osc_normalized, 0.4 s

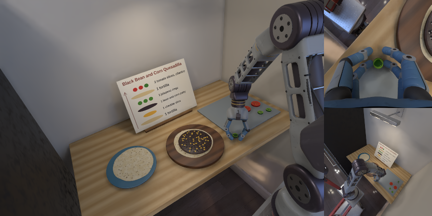R 641 -127 28, -21 27 -94, 79 62 0, 20, tips 18 -19 146, 18 17 146, -18 20 147, -18 -20 147. Camera 261 474 698, 71 -42 -57, -58 -80 -14

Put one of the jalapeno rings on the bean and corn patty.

[0.001, 0.001, 0.178, 0.000, 0.000, 0.000, 0.64, 0.000, -0.004, 0.006, 0.000, 0.014, 0.001, 0.000, 0.012, 0.004, 0.000, -0.011, 0.000]
